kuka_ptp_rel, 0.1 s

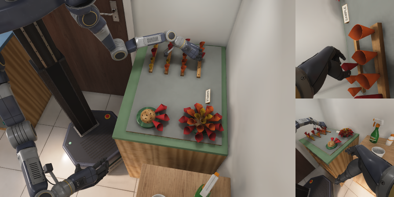R joints 17 44 -11 45 65 -104 -47, 500 -123 174, -55 42 -72, 52 85 10, 96, tips 15 -12 123, 21 106 124, 4 106 125, -13 107 122, -28 104 102. L joints 82 26 -16 62 46 -41 -111, 331 732 88, 7 74 -67, -99 11 3, 25, tips 15 -19 124, 15 -75 125, 6 -43 74, -10 -40 66, -22 -40 59. Torso joints 698. Base. Camera 899 -103 1066, -45 34 -83, 65 76 -5

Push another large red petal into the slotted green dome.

L: PTP_REL {A1 -0.20, A2 1.26, A3 0.15, A4 -2.54, A5 1.69, A6 0.72, A7 -1.84}
L: GRIP(25.0)
